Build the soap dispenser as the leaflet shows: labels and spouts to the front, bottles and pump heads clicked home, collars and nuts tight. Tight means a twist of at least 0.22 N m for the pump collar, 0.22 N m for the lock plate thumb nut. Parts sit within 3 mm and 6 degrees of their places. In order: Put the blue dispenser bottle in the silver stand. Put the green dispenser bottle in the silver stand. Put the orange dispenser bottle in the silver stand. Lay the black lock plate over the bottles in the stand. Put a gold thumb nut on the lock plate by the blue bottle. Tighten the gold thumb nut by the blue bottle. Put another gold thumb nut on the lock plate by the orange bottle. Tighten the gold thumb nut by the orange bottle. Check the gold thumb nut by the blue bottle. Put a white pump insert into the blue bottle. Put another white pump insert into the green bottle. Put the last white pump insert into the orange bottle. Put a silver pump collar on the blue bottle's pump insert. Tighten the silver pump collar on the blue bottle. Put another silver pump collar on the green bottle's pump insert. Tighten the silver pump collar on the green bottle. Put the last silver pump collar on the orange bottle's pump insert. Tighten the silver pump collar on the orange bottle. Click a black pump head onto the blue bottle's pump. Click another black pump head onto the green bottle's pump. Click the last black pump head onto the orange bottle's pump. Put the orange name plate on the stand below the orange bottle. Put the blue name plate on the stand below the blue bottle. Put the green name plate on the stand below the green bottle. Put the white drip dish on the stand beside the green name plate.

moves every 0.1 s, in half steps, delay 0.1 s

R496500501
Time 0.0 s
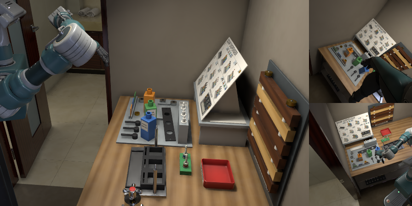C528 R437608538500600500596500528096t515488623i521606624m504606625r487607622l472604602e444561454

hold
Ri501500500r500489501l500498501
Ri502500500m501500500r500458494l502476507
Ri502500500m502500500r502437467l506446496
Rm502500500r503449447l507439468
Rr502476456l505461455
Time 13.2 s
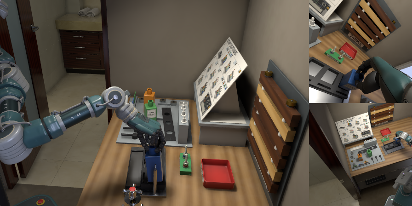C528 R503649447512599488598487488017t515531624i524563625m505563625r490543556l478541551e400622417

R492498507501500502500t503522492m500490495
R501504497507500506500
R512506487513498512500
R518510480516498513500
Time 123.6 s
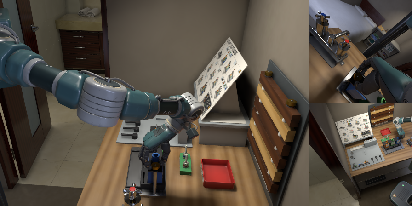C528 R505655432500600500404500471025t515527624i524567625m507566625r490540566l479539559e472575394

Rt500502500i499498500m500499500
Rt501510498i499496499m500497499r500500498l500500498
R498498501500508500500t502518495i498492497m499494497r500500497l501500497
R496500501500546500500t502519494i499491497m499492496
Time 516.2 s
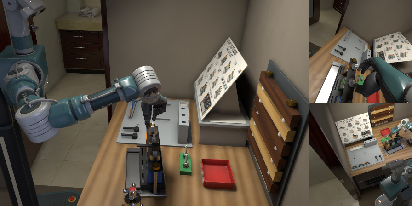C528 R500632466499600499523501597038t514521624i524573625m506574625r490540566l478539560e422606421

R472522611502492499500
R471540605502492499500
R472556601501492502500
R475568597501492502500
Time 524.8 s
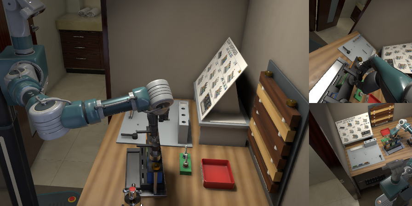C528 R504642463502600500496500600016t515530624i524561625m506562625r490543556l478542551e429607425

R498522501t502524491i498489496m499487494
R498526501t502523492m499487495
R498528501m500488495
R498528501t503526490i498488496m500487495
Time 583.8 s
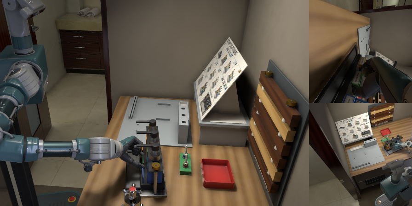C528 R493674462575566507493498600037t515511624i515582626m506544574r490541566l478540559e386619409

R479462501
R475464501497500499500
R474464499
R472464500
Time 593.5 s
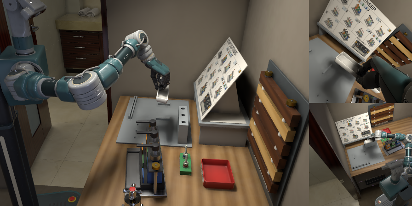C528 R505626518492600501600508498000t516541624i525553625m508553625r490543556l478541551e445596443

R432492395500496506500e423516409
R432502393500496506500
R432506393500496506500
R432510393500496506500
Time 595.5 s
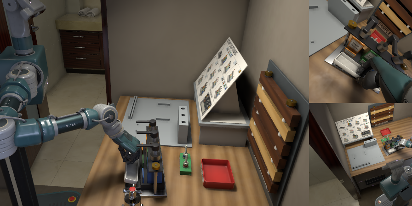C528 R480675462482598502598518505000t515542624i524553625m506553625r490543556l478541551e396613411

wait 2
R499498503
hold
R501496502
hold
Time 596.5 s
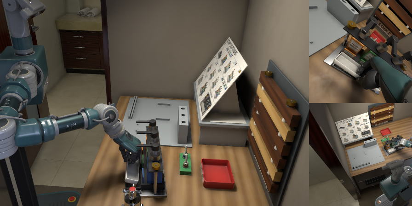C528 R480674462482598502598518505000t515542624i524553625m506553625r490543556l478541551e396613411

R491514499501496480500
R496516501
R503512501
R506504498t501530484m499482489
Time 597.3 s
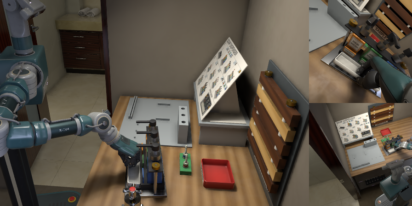C528 R480679461496600502600504507000t515542624i524553625m506553625r490543556l478541551e390613410

R488514502497500480500
R489512504497500482500
R493506503
hold
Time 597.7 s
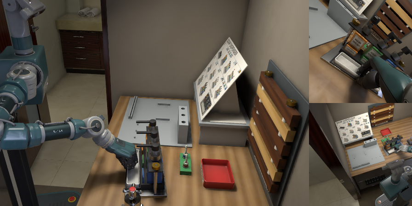C528 R479681461509600500599491507000t515542624i524554625m506553625r490543556l478541551e387612409

hold
hold
hold
hold
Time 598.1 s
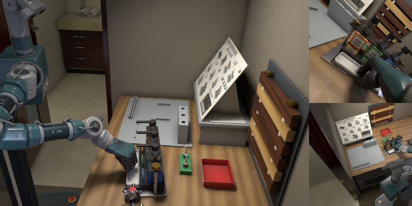C528 R479682461510600500599490507000t515542624i524554625m506553625r490543556l478541551e387612409

Rt500523489i497488495m499486492
Rt500508497i499496498m500495497
Rt500499500i500501500m499500500
Rt499499500i500501500m498501500
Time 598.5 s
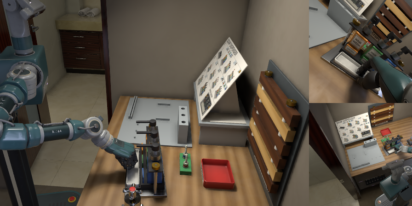C528 R479682461510600500599490507000t516541624i524555625m507554626r490543556l478541551e387612409

Rt499498500i500502500m499501500
Rt500498500i500502500m499502500
Rt500494500i500505500m499506500r500499501l500499501
Rt500492500i499506500m500506499r500499502l501498503
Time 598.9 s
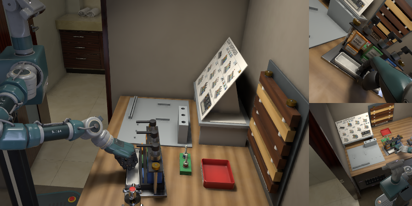C528 R479682461510600500599491507003t515539624i525557625m506557626r490543556l478541551e387612409

Ri499504500r500498506l501498505
Rt500497500r500499504
Rr500497504
Rr500498503l500500502
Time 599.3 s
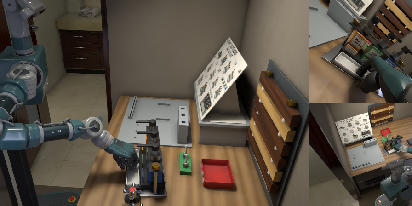C528 R479682461510600500599490507015t515532624i524562625m506562625r490541561l479539556e387612409

R497494503r500499503
R493478503500500504500r500500502l500500502
R485460501501500513500r500500502l500500502
R468452501503502525500r500500502
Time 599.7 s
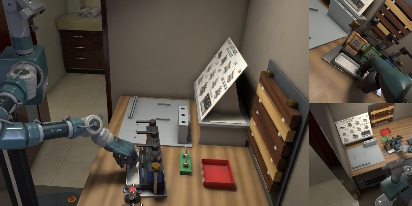C528 R478678461505600500600495507015t515532624i524562625m506562625r490539564l478539558e386612409

R454452502503502537500r500501501
R446448503504502533500r500501501
R446440503502500523500
R447434501
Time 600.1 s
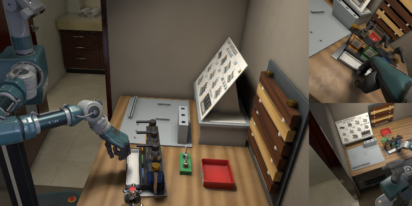C528 R468668461485599503599515506015t515532624i524562625m506562625r490540566l478539559e384611409

R448432498500500504500
R450432498e457508499
R451432499
R452430499
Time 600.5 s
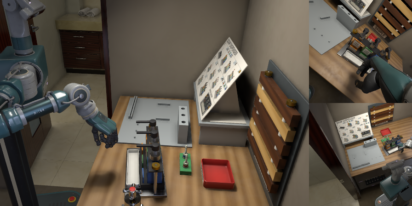C528 R456651460482598502598518506015t515532624i524562625m506562625r490540566l478539559e374612409

R454434498
R461444500
R470458501
R484476502
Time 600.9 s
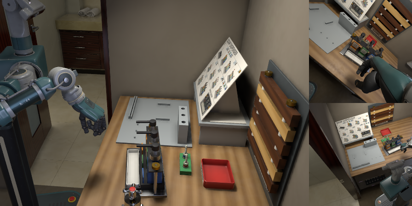C528 R448640460482598502598518506015t515532624i524562625m506562625r490540566l478539559e369613409

hold
hold
hold
hold
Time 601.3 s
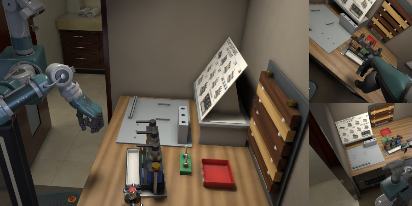C528 R447638460482598502598518506015t515532624i524562625m506562625r490540566l478539559e369613409

hold
Rt500494500i500507500m500506500
Rt500488500i500512500m500512500
Rt500484500i500516500m500516500
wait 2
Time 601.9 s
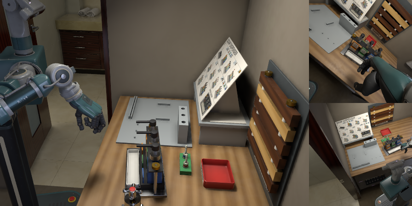C528 R447638460482598502598518506042t515519624i524576625m506576625r490540566l478539559e369613409

hold
hold
hold
hold
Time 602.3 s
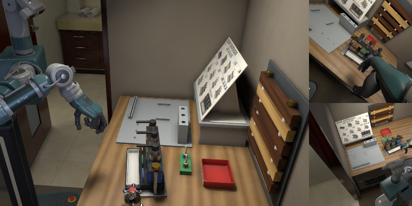C528 R447638460482598502598518506050t515515624i524579625m506579625r490540566l478539559e369613409

hold
hold
hold
hold
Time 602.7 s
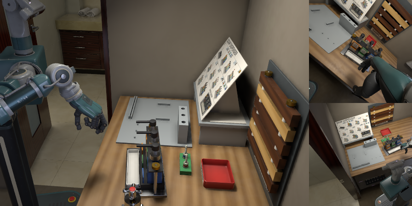C528 R447638460482598502598518506050t515515624i524579625m506579625r490540566l478539559e369613409

hold
hold
hold
hold
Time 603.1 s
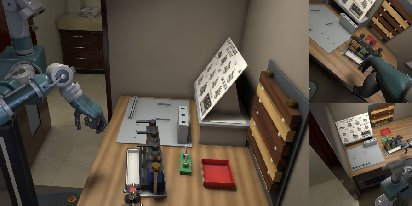C528 R447638460482598502598518506050t515515624i524579625m506579625r490540566l478539559e369613409

done
